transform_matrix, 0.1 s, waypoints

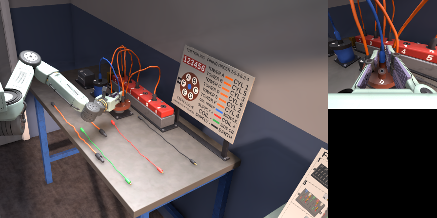R 762 190 107, 80 59 -11, 59 -81 0, 20. Base. Camera 139 -1203 909, 47 73 -50, 86 -51 7
matrix: 0.085 0.590 0.803 0.762 0.064 -0.807 0.587 0.190 0.994 0.001 -0.106 0.107; gripper: 0.020
base: 0.000 0.000 0.000

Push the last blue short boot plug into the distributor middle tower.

matrix: 0.087 0.591 0.802 0.759 0.063 -0.807 0.588 0.187 0.994 -0.001 -0.107 0.110
